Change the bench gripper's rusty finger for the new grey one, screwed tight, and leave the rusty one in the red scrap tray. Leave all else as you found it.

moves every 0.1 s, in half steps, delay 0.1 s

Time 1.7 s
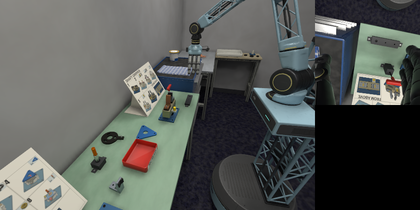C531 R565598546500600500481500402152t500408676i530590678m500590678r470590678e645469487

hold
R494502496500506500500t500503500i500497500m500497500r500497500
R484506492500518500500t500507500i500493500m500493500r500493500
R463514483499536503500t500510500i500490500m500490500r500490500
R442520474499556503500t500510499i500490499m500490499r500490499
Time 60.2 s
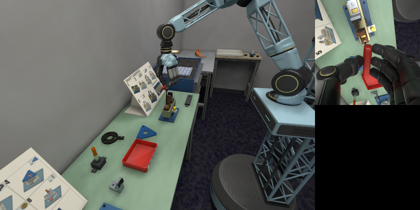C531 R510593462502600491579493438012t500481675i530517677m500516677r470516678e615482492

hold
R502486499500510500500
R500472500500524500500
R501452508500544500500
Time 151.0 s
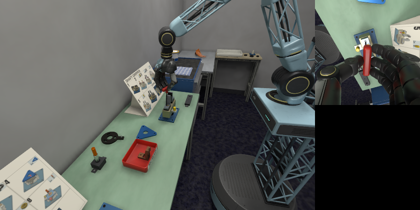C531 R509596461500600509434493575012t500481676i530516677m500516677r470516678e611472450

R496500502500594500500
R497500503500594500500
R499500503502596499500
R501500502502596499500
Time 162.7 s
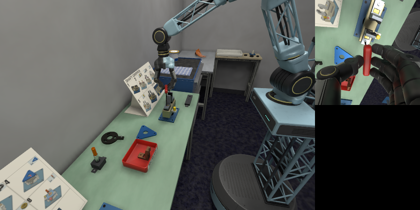C531 R509597463507600494600493497012t500481676i530516678m500516677r470516678e604475438

hold
hold
R500490500499492498500
R500480500499480498500
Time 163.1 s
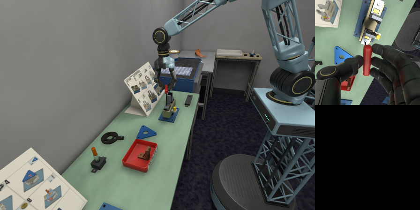C531 R510596462507600494600492499012t500481676i530516678m500516677r470516678e604475438

R500484500500464500500
R500494500500450500500
R497500499500428500500
R497500497500410500500
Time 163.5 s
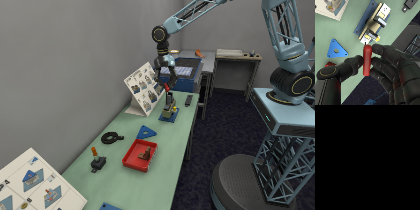C531 R509594462509600497594492534012t500481676i530516678m500516677r470516678e605475439

R500500496500400500500
R501500497500400500500
R501500497500400500500
R501498497500402500500
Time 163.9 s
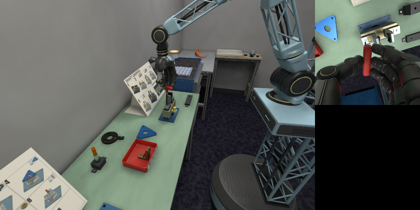C531 R509594462509600504548493588012t500481676i530516678m500516677r470516678e606474442

R503498497500404500500
R502498499500404500500
R501500497500404500500
R504500498500404500500
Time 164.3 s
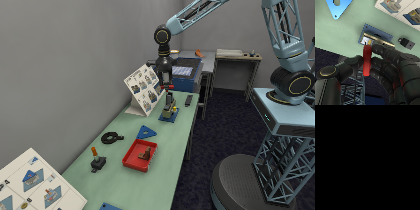C531 R510594461505600508480493598012t500481676i530516678m500516677r470516678e609472445

R504498498500406500500
R504498500500408500500
R503500501500410500500
R503500501500412500500
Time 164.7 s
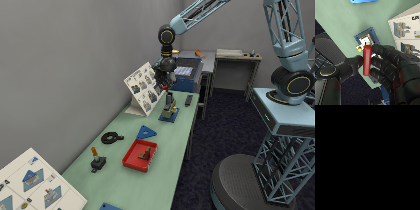C531 R510594461498600509423493564012t500481676i530516678m500516677r470516678e613471448

R504498500500414500500e520492528
R503498501500414500500
R503500503500414500500
R503500501500416500500
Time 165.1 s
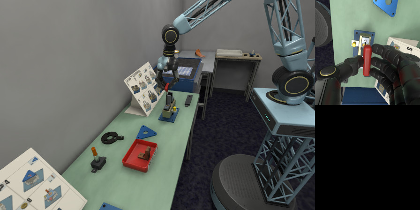C531 R510594461494600507401493515012t500481676i530516678m500516677r470516678e616470453

R503498501500418500500
R503500503500418500500
R502502504499418498500
R502500504499418498500
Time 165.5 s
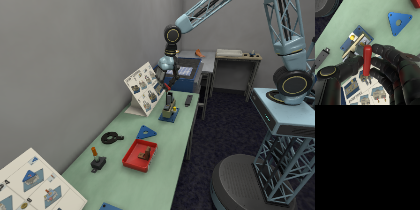C531 R511594461491600503410493456012t500481676i530516678m500516677r470516678e619469458

R500500504500418500500
R502500504500418500500
R501500502500418500500
R499500503500416500500
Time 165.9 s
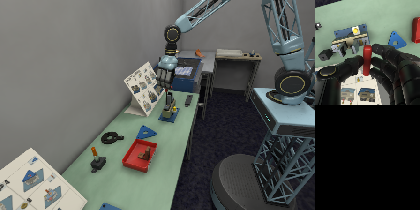C531 R511594462492600497457493410012t500481676i530516678m500516677r470516678e619470466

R500500504500414500500
R498500505500412500500e493518551
R497498503500410500500
R499500503499414498500
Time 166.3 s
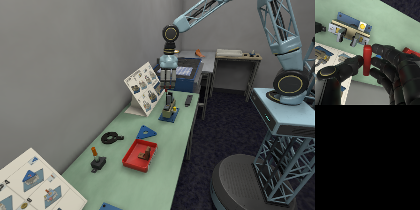C531 R511594462495600492519493402012t500481676i530516678m500516677r470516678e618474475

R498500501500428500500
R498500501500450500500
R500500500500476500500
hold
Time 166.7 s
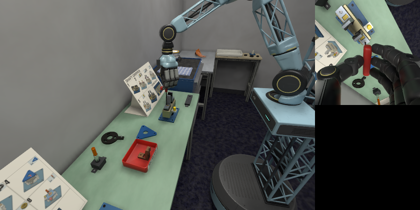C531 R511594463499600491554493416012t500481676i530516678m500516677r470516678e616476481

R500500500500500500500
hold
hold
R500502500500500500500
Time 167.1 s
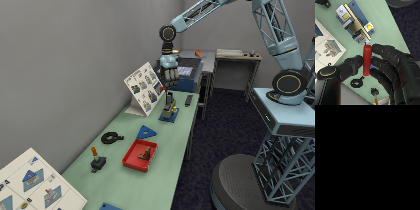C531 R510594463499600491554493416012t500481676i530516678m500516677r470516678e616476481

R499504498
R499506498
R500508500
R500508500
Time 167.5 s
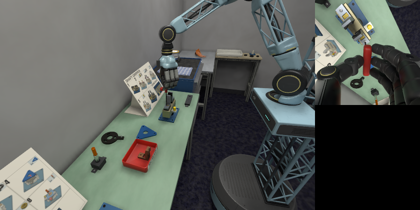C531 R510595462499600491554493416012t500481676i530516678m500516677r470516678e615477481

R500508500
hold
hold
R500500500500522500500
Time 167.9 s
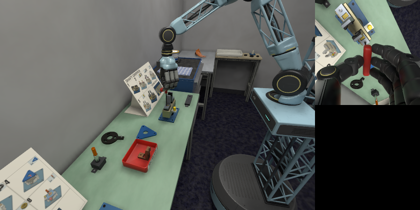C531 R510596462499600491554493416012t500481676i530516678m500516677r470516678e615477481

R502502499500546500500
R503502497500568500500
R503502497500582500500
R501502497500588500500
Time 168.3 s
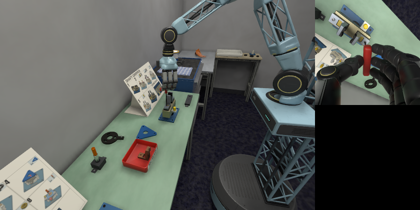C531 R511597462496600492521493402012t500481676i530516678m500516677r470516678e616475477

R501502497500588500500
R501500497500588500500
R499500498500586500500
R498500496500584500500
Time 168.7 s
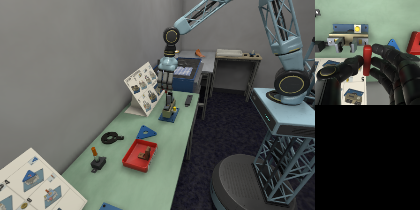C531 R511597462492600497452493413012t500481676i530516678m500516677r470516678e617471466

R498500496501584502500
R498500496501584502500
R499500498500584500500
R497500499500584500500
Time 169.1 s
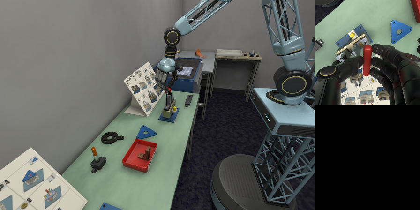C531 R510597461491600502411493456012t500481676i530516678m500516677r470516678e617470458

R497500499500584500500
R497500499500584500500
R497500499500584500500
R496500500500586500500
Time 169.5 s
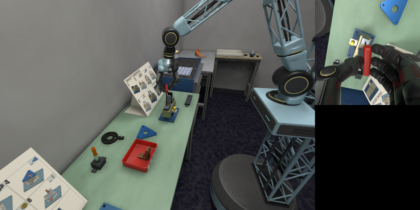C531 R510597461494600506401493515012t500481676i530516678m500516677r470517678e614470453

R496500502500588500500
R496500502500590500500
R498500501502584499500
R498500501503572501500i500489496m500490497
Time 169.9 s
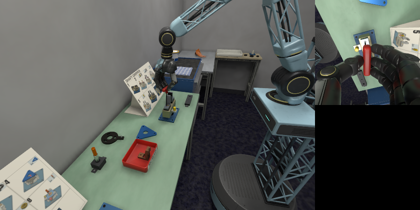C531 R509597461499600509424494564012t500481676i530515677m500516677r470517678e612471449

R499500503501552502500
R501500502500526500500
hold
R500500500500502500500m500490496r500483494
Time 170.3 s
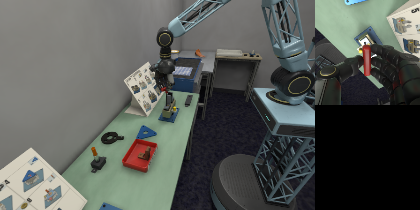C531 R509597461502600509445493583012t500481676i530514677m500516678r470518678e609472446

hold
R501500502501498502500
R500500500500490500500
R502500499500484500500
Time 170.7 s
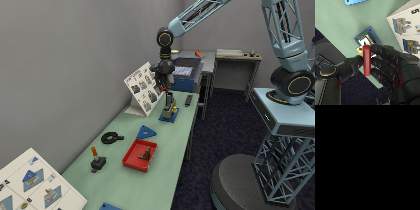C531 R509597461501600510442493581012t500481676i530515677m500516678r470518678e610472446

R501500502500482500500
R501494502500484500500
R500482500
R500476500
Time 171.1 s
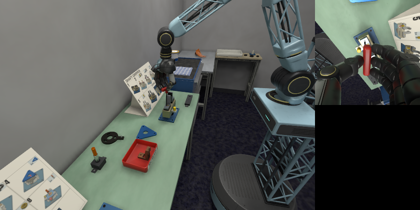C531 R509596462500600510434493575012t500481676i530516678m500516678r470517678e611472447

hold
hold
R500502500
hold
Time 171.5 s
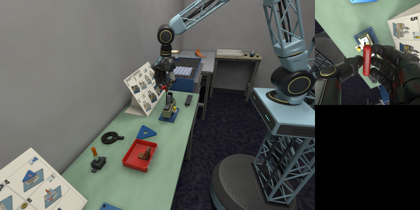C531 R509594462500600510434493575012t500481676i530516678m500516678r470517678e612471446

hold
R500488500500498500500
R500472500500496500500
R500448506500492500500
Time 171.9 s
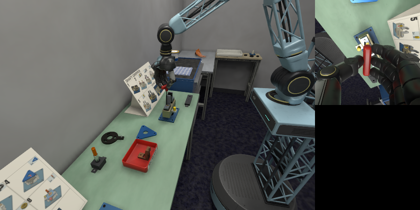C531 R509591462500600510433493574012t500481676i530516678m500516678r470516678e613471446

R502434516500488500500
R506428536500484500500
R508434557500482500500
R510452578500482500500
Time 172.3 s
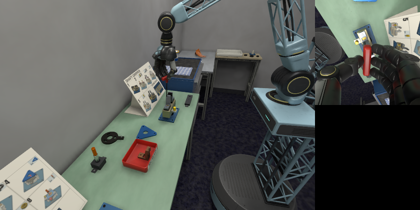C531 R510577468499600510425493566012t500481676i530516678m500516678r470516678e619468448

R512474592500482500500
R514500598501482497500e504502537
R514520598502484499500
R512540592502484499500
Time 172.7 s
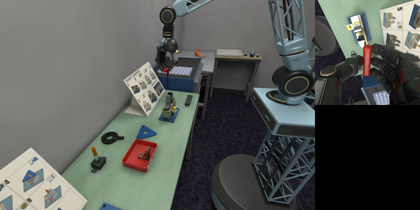C531 R513576488498600510418493556012t500481676i530516678m500516678r470516678e620468455

R511554586500482500500
R511566580500482500500
R512576577502482499500
R511578573503484501500
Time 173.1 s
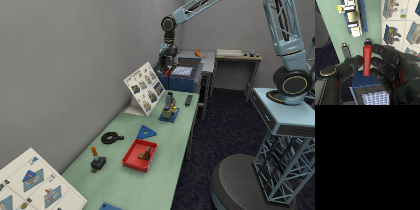C531 R515589505497600509411493545012t500481676i530516678m500516678r470516678e616471463

R510576572503484501500
R510570567501484502500
R509560559501486502500
R506544541501490502500
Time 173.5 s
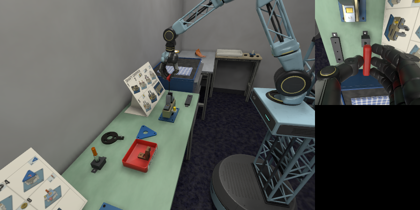C531 R516602517496600509407493536012t500481676i530516678m500516678r470516678e612475469

R504526524502494499500
R503512512502496499500
hold
hold
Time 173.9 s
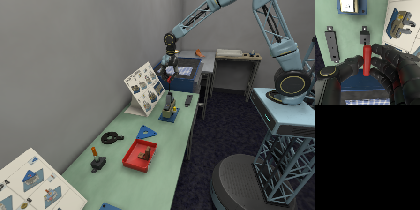C531 R517608522496599510405493532012t500481676i530516678m500516678r470516678e609478474

hold
R497500493
R495502489
R495504489
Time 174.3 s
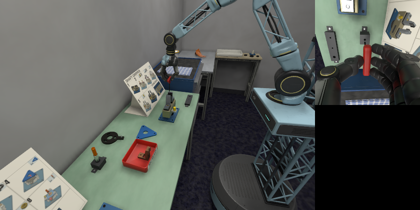C531 R517608521496599510405493532012t500481676i530516678m500516678r470516678e609478473

R498504494
R499504498
R499506498
R499510498
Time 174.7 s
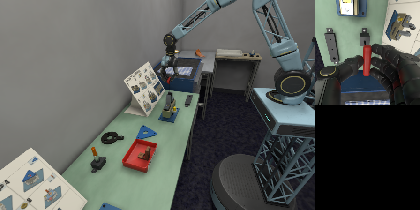C531 R516609520496599510405493532012t500481676i530516678m500516678r470516678e608478473

R500510500
R502506499
hold
R500500500
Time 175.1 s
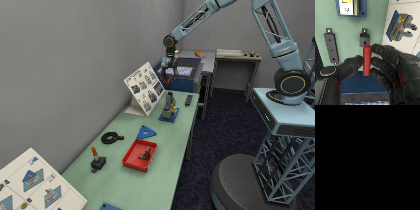C531 R516610520496599510405493532012t500481676i530516678m500516678r470516678e608478473

hold
R500502500
R500514500
R500530500
R500550500
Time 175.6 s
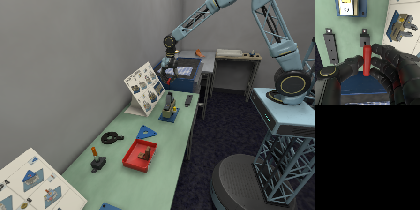C531 R516612520496599510405493532012t500481676i530516678m500516678r470516678e606479474

R500558500
R500546500
R500528500
hold
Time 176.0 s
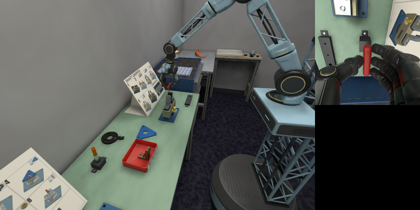C531 R516623520496599510405493532012t500481676i530516678m500516678r470516678e602483476

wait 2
R500500500
Rt500517493i500491496m500492497r500489495
Rt500506498i500497499m500497499r500496499
Rt500499500i500500501m500501500r500501500
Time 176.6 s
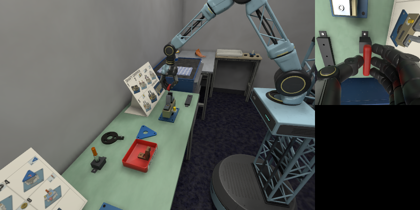C531 R516623520496599510405493532013t500481676i530516678m500517678r470517678e602483476

Ri500501500
Rm500501500r500501500
Rt500500499m500501500r500501500
Rt500497500i500503500m500503500r500503500
Rt500493500i500508500m500506500r500507500
Rt500491500i500510500m500508500r500508500
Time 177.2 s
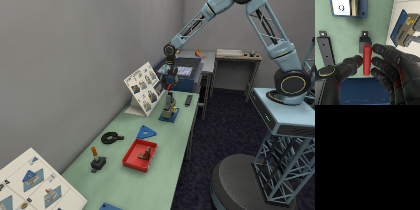C531 R516623520496599510405493532018t500478676i530518678m500519678r470519678e602483476

Rt500494500i500507500
hold
hold
R500498500t500499500i500501500m500502500r500501500
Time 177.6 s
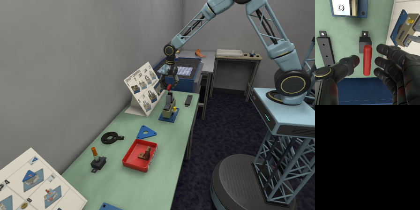C531 R516623520496599510405493532033t500470676i530528678m500527678r470527678e602483476

R500492500t500496500i500504500m500505500r500505500
R500480500t500492500i500507500m500508500r500508500
R502454499t500490500i500510500m500510500r500510500
R502430499t500489500i500511500m500511500r500511500
